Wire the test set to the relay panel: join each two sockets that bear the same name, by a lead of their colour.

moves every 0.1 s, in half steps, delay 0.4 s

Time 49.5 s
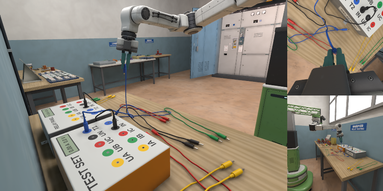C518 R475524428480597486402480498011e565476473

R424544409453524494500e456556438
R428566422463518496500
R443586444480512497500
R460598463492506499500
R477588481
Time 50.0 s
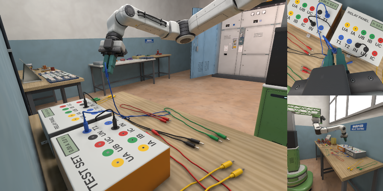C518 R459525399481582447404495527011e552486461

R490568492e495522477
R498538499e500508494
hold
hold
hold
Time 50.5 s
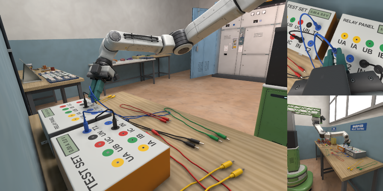C518 R448547387478574437406502534011e544499446

hold
hold
R499506502
R501514503
R501514503
R500512500
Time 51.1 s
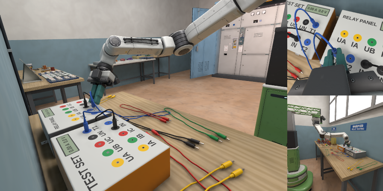C518 R448550387478575437406501534011e544500445

R500510500
R501510498
hold
hold
hold
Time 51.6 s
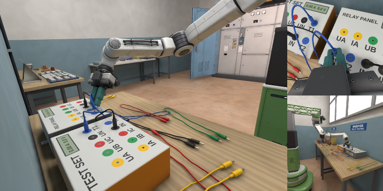C518 R448553388478575437406501534011e544501444

R499510502
R501520503
R501528503
R501530503
R501524503
R501522503
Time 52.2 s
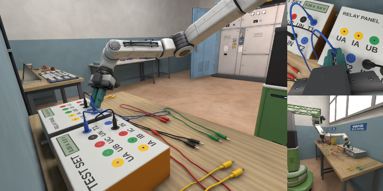C518 R448555387478574437406501534011e544502443

R501512503
R502504501
R502500501
R500498500
hold
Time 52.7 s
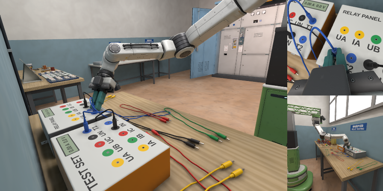C518 R448557387477573436406501534011e545503442

hold
hold
hold
R501500503500500500511
hold
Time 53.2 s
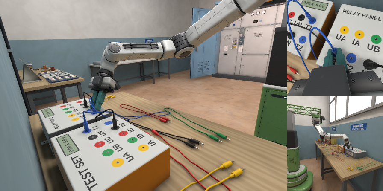C518 R448557387478575437406501534011e544503442

hold
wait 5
R506470513
R510440525e511476536
R515408522e512464544
R521390501501500498500e509460541
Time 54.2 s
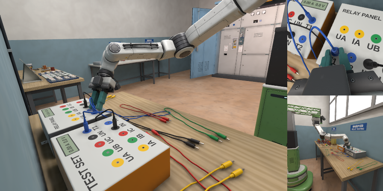C518 R448557388478575437406501534022e545503442

R537388479506504494500e508460537
R555404464515506486500e504458531
R574434446523510478500e493456521
R587462433529514472500e478454507
R596486426535518468500
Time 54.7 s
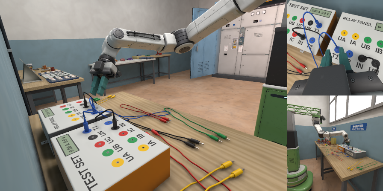C518 R451539391478575437406501535022e547496450

R599502425537518467500
R599514423537518467500
R599520423537518467500e438470442
R599526423535518466500e437474431
R597530424535518466500e438484417
